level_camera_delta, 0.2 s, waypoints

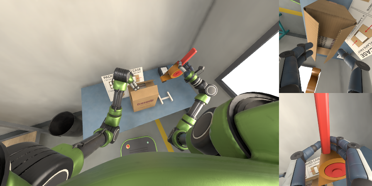R 293 445 503, -27 -5 96, 89 38 27, 16, tips 0 -17 144, 12 17 146, -12 16 145. L -35 597 433, 41 91 10, -41 8 91, 65, tips 0 42 146, 12 -40 146, -12 -41 147. Base. Camera 958, 0 86 51, 100 0 0

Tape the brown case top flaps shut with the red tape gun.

R542508529472502551485t500521490i500481492m500484494 L500499499500500500501t500500500i500500500m500500500 B500500500
